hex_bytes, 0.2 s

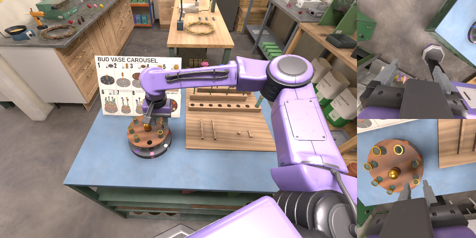R -72 480 375, 0 100 0, 100 0 -4, 34. L -543 193 49, 0 100 0, 92 0 38, 94. Base. Head -23 50. Camera 636, 0 76 65, 100 0 0

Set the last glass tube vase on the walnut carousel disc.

8A6945663800800800A2C800800800800800800000800800800800800
